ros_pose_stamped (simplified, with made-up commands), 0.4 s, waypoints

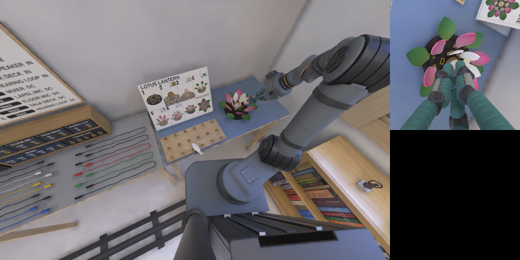R 484 -182 196, 33 32 -89, 5 93 35, 7. Base. Head -4 61. Camera 6 164 759, 48 -3 -88, -7 -100 0
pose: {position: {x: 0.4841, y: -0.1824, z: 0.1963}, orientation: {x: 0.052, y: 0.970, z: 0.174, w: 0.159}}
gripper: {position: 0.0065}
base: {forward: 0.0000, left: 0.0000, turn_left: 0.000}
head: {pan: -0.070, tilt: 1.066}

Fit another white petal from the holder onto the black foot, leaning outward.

pose: {position: {x: 0.5180, y: -0.1975, z: 0.1919}, orientation: {x: -0.267, y: 0.959, z: -0.066, w: 0.073}}
gripper: {position: 0.0003}
base: {forward: 0.0000, left: -0.0001, turn_left: 0.000}
head: {pan: -0.073, tilt: 1.065}
